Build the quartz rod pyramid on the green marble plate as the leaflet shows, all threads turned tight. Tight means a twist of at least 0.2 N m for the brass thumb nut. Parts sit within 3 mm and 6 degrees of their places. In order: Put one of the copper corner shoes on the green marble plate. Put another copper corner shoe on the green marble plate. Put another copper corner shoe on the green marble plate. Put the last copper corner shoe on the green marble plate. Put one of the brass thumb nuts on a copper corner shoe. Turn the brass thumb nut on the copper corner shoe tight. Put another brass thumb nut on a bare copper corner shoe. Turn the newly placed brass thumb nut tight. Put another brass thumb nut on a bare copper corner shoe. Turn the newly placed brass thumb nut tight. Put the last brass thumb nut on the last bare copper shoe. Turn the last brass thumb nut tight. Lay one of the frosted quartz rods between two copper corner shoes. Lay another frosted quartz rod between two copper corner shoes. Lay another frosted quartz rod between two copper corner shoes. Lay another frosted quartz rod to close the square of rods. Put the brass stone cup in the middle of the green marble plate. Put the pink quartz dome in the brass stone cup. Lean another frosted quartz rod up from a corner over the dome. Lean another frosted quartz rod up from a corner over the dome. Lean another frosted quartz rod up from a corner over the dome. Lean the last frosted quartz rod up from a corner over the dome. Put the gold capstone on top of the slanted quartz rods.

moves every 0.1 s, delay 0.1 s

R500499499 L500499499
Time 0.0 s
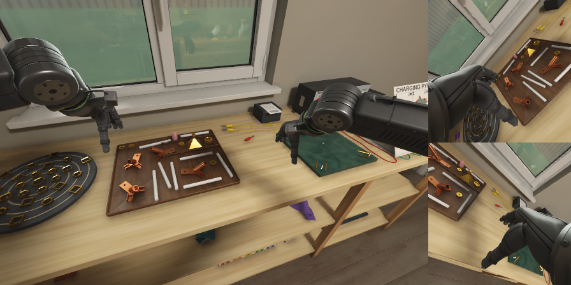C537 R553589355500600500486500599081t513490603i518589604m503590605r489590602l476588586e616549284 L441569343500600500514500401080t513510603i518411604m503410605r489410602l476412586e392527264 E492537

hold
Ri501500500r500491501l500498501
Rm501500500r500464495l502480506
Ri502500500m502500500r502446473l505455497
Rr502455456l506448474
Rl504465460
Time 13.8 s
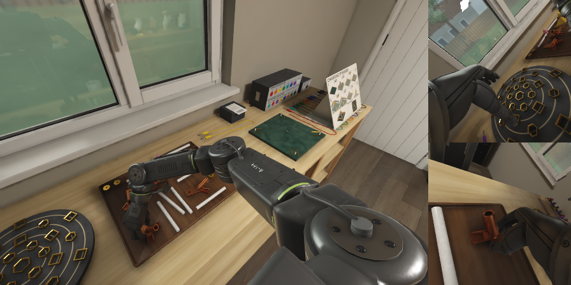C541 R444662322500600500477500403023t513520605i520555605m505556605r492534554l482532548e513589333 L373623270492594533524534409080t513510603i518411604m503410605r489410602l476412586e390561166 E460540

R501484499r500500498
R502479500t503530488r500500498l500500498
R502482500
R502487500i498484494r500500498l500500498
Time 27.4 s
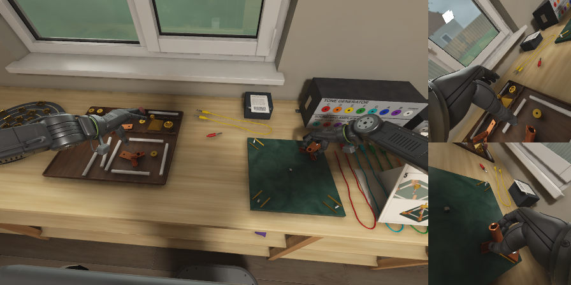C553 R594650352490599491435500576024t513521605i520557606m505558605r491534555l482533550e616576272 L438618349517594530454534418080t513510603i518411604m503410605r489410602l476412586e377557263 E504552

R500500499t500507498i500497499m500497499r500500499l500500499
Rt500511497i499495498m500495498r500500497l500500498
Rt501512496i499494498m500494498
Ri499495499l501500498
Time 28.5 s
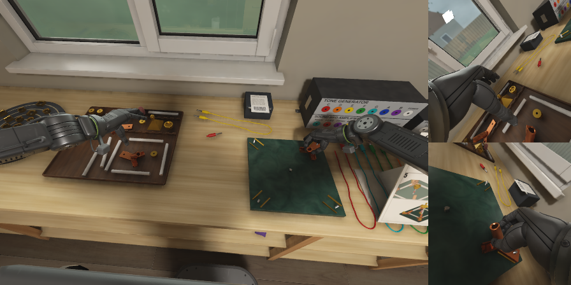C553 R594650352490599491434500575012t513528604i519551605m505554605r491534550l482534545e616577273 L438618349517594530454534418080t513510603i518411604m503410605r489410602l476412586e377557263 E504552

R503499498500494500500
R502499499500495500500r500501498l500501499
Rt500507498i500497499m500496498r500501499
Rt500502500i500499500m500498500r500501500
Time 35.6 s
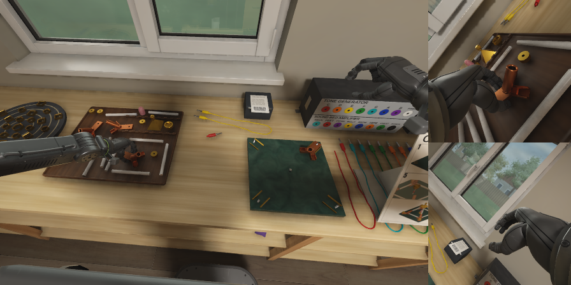C553 R582569340477577560473436572028t513519605i520559605m505560605r492534555l482533550e632556230 L420657350501600500467500405030t513482605i520440605m505439605r492466556l482467550e384567277 E504552

Lt500496500i500501500
Lt500495500i500499500m500505500
Lt501494499i500503499m500502499
Lt502482495i499509497m500506497r500500498l501500498
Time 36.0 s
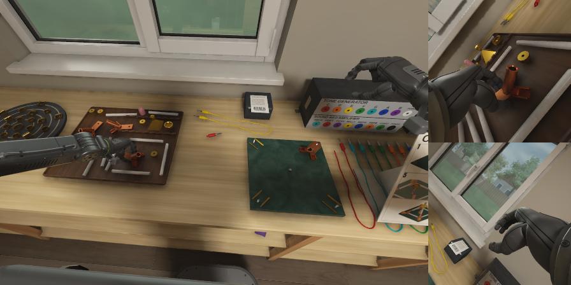C553 R582569340477577560473436572028t513519605i520559605m505560605r492534555l482533550e632556231 L420657350500600500468500405026t512481605i520442606m505443605r492466556l482467550e384567278 E504552

Lt503472490i499515496m499511495
L499501500t503469488i498514496m499513495r500500497
L499496500i498514496l501500498
L499491500r500500498
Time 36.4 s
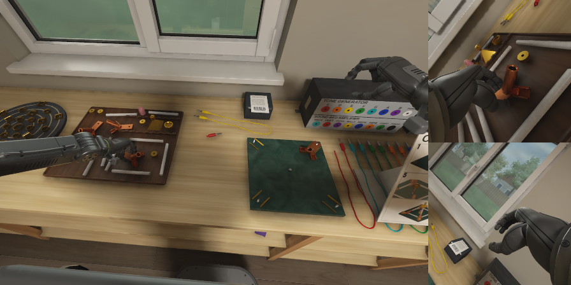C553 R582569340477577560473436572028t513519605i520559605m505560605r492534555l482533550e632556231 L420657350500600500468500405022t512479604i520444605m505444605r492466554l482467548e384567278 E504552

L500484500i499515496r500500498l500500498
L500479499i499515495m500514494r500500498l500500498
L500482498
L501488498r500500498l500500498
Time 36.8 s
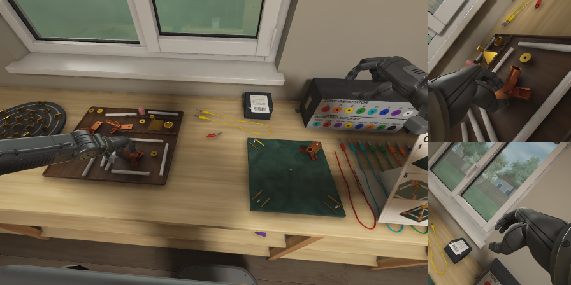C553 R582569340477577560473436572028t513519605i520559605m505560605r492534555l482533550e632555230 L420654350500600500468500405022t512478604i520444606m505444605r492466551l482467546e383565276 E504552

L500493499
hold
Lt504472489r500499498l500499499
hold
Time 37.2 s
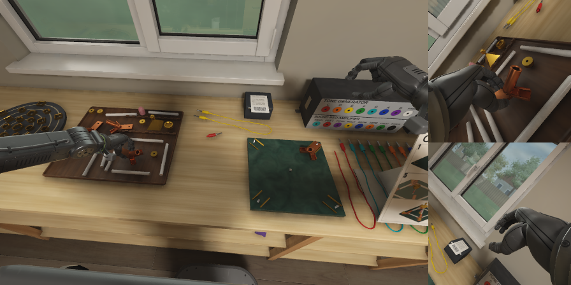C553 R582569340477577560473436572028t513519605i520559605m505560605r492534555l482533550e632556230 L420651350500600500468500405022t512479604i520444605m506444605r492467550l482467544e383564275 E504552

L502498498
L506494499
L512491500500501500500
L524488502500502500500
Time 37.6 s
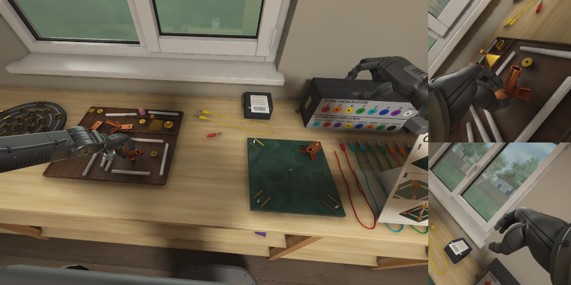C553 R582569340477577560473436572028t513519605i520559605m505560605r492534555l482533550e632555230 L420651350500600500467500405022t512479604i520444605m506444605r492466548l482466544e383564275 E504552

L537488503499504499500e509498516
L552489504499506499500e514500523
L563490505499507499500i498515495r500499499l500499499e519501529
L570491505499508499500e524502534
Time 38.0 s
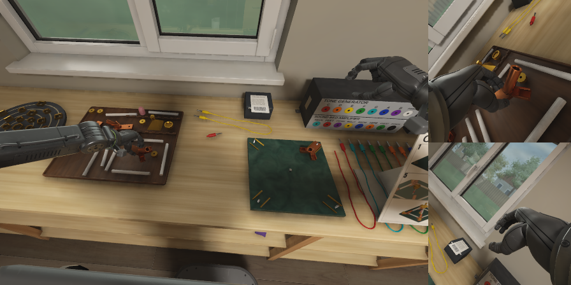C553 R582569340477577560473436572028t513519605i520559605m505560605r492534555l482533550e632555230 L434647352501600499462499407022t512479604i520444605m506444605r492465548l482466543e386563280 E504552

L573492505499509498500e528504536
L574493505500509498500e532505537
L574494505500509498500
L574496505500509498500
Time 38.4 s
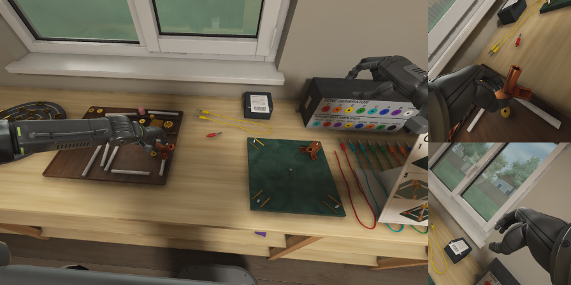C553 R582569339477577560473436572028t513519605i520559605m505560605r492534555l482533550e632556230 L454646353502600498455499411022t512479604i520444605m506444605r492465547l482465543e392564289 E504552

L574497505499509498500
L574497505499509498500e547507535
L574497505499508498500e550506533
L574497505500508498500e553505531
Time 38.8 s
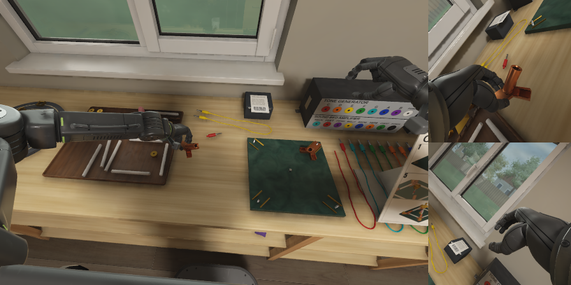C553 R582569339477577560473436572028t513519605i520559605m505560605r492534555l482533550e632555230 L477645355503600497447499415022t512479604i520444605m506444605r492465547l482465543e404567300 E504552

L574498505500508498500e556506528
L574499505500509498500e558507524
L574499505500509498500e561506521
L573499505500509498500e563507517
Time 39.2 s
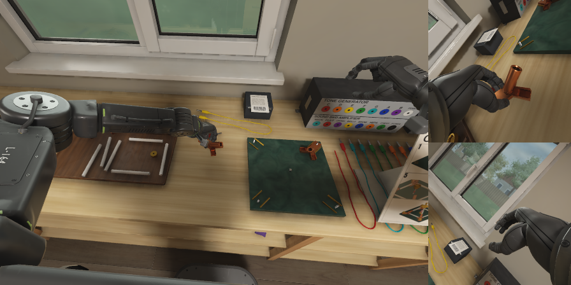C553 R582569339477577560473436572028t513519605i520559605m505560605r492534555l482533550e632555230 L503645358504600496438499421022t512479604i520444605m506444605r492465547l482465543e426569310 E504552

L573500505500509498500e566507513
L573500505500509497500e568509509
L572501505500508497500
L567501505500508497500
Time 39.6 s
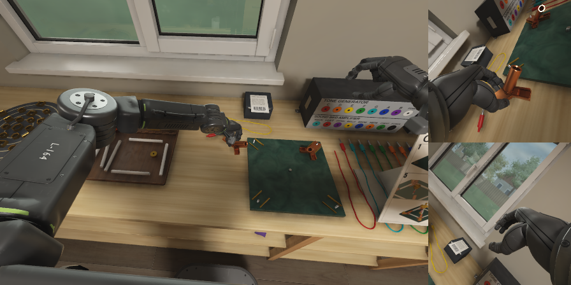C553 R582569339477577560473436572028t513519605i520559605m505560605r492534555l482533550e631555230 L523646359505600494432500427022t512479604i520444605m506444605r492465547l482465543e441570313 E504552

L560501505500507498500
L549501504500506498500
L538503502e543520487
L526503501e532519488
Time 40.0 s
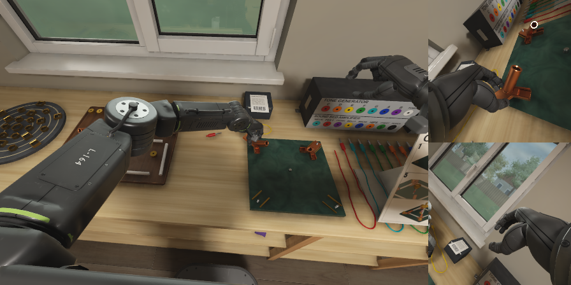C553 R582569339477577560473436572028t513519605i520559605m505560605r492534555l482533550e631555230 L541646361507600493426500432022t512479604i520444605m506444605r492465547l482465543e460575312 E504552

L516503500501501499500e522516491
L507502500
hold
hold
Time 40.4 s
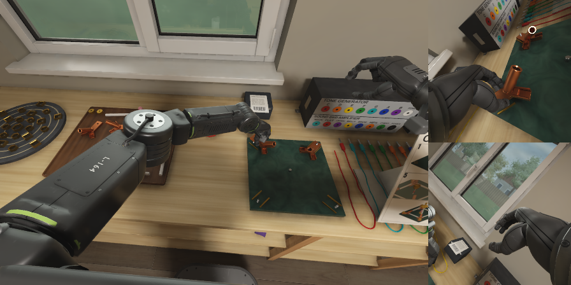C553 R581569339477577560473436572028t513519605i520559605m505560605r492534555l482533550e631555230 L547648361507600493426501433022t512479604i520444605m506444605r492465547l482465543e467580309 E504552

hold
Lt505472489i497516495m499513495r499499500
hold
hold
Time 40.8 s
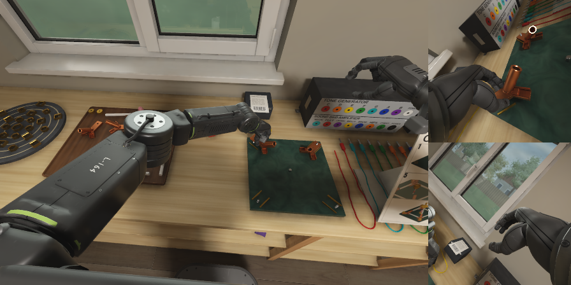C553 R581569339477577560473436572028t513519605i520559605m505560605r492534555l482533550e631555230 L547648362507600494425501433022t513479604i520444606m505444605r492464547l482465543e468580309 E504552

hold
hold
L497497498
Lt502471489i499517494
